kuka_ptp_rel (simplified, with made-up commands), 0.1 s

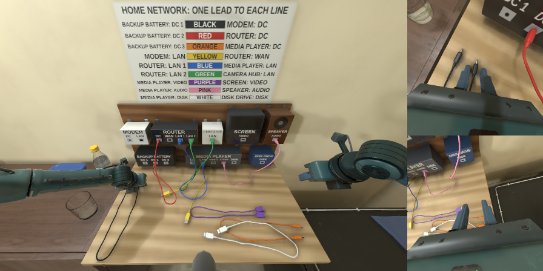R joints 39 84 -42 130 63 -70 48, 424 -343 217, 50 0 -87, 0 -100 0, 30. L joints 79 49 -116 91 45 -47 84, 541 311 15, 47 12 -88, 25 -97 0, 24. Torso joints 494. Base. Head 0 34. Camera 117 0 591, 83 0 -56, 0 -100 0

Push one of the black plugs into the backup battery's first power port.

R: PTP_REL {A1 0.04, A2 -0.07, A3 0.01, A4 0.03, A5 -0.03, A6 -0.12, A7 0.04}
L: PTP_REL {A1 0.00, A2 0.02, A3 -0.01, A4 -0.02, A5 0.01, A6 0.06, A7 -0.02}
L: GRIP(1.2)
